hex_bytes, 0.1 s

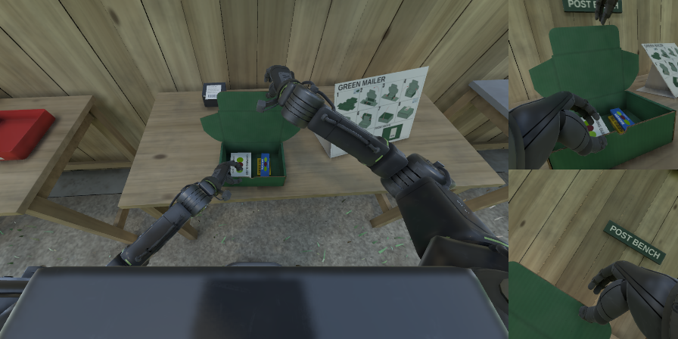R 41 322 490, -26 76 59, -1 -61 79, 30, tips 13 18 105, 18 61 105, 3 61 105, -11 61 102, -23 63 92. L -54 555 326, 59 76 28, 6 31 -95, 26, tips 13 -20 104, 20 -58 105, 5 -59 105, -8 -34 56, -18 -33 50. Base. Head 0 58. Camera 1473, 0 85 53, 100 0 0

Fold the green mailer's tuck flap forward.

7E97C485880C7F980FBB28018198008007DE8008007E48018007E48008007E98007C181E84A800800800C0E8017EC800800816800800815800800800800800800800800800800800800
